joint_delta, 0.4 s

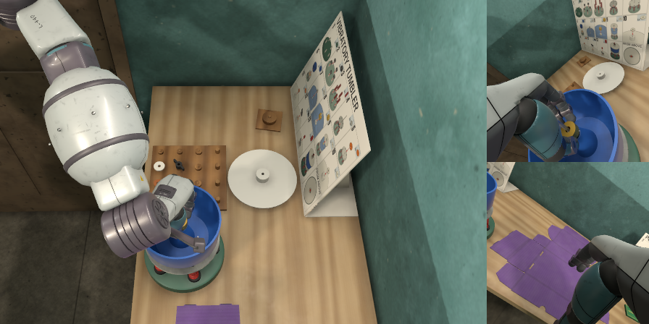R joints 54 42 -37 137 30 -104 55, 563 -150 207, 0 0 -100, 100 0 0, 119, tips 21 -14 152, 30 130 154, 6 130 154. L joints 122 35 -117 106 71 -100 145, 694 212 181, -1 4 -100, -27 -96 -4, 22, tips 22 -35 153, 34 -78 154, 9 -78 154. Torso joints 496. Base. Camera 756 -258 1098, 7 55 -83, 100 -8 3

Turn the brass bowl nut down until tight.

Rt500500500i500500500m500500500 L543621447624276763114485t501482495i499507498m500507498 B500500500
